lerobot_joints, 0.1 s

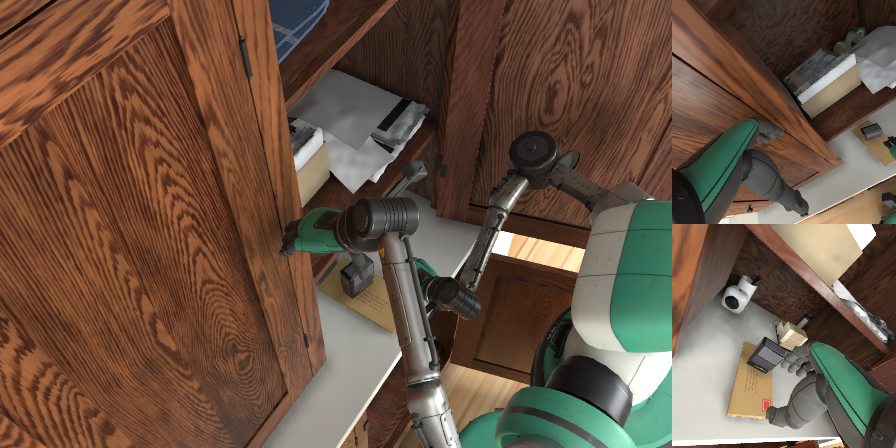R joints 84 24 -106 119 30 -101 117, 422 -32 157, 25 -8 -97, 91 -31 26, 62, tips 15 8 124, 21 85 125, 4 85 125, -13 86 121, -27 88 109. L joints -15 137 55 95 116 -81 42, 424 186 588, 0 0 -100, -100 0 0, 96, tips 15 12 123, 21 -106 124, 4 -106 125, -13 -107 122, -28 -104 102. Torso joints 429. Camera 73 597 1423, 37 -45 -81, -82 -57 -6
{"right_j1.pos": 84.3, "right_j2.pos": 24.4, "right_j3.pos": -106.4, "right_j4.pos": 119.3, "right_j5.pos": 29.6, "right_j6.pos": -101.0, "right_j7.pos": 117.4, "right_grip.pos": 64, "right_thumb_x.pos": 14.6, "right_thumb_y.pos": 8.2, "right_thumb_z.pos": 124.3, "right_index_x.pos": 20.8, "right_index_y.pos": 84.9, "right_index_z.pos": 125.3, "right_middle_x.pos": 3.9, "right_middle_y.pos": 85.3, "right_middle_z.pos": 125.2, "right_ring_x.pos": -12.7, "right_ring_y.pos": 86.0, "right_ring_z.pos": 121.4, "right_little_x.pos": -27.3, "right_little_y.pos": 87.9, "right_little_z.pos": 109.3, "left_j1.pos": -15.4, "left_j2.pos": 137.4, "left_j3.pos": 55.4, "left_j4.pos": 95.3, "left_j5.pos": 116.0, "left_j6.pos": -81.1, "left_j7.pos": 42.4, "left_grip.pos": 100, "left_thumb_x.pos": 15.0, "left_thumb_y.pos": 12.0, "left_thumb_z.pos": 123.1, "left_index_x.pos": 21.1, "left_index_y.pos": -105.6, "left_index_z.pos": 124.2, "left_middle_x.pos": 4.0, "left_middle_y.pos": -106.2, "left_middle_z.pos": 125.3, "left_ring_x.pos": -12.6, "left_ring_y.pos": -106.9, "left_ring_z.pos": 121.5, "left_little_x.pos": -28.2, "left_little_y.pos": -104.4, "left_little_z.pos": 102.2, "t1.pos": 429.0}

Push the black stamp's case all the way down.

{"done": true}
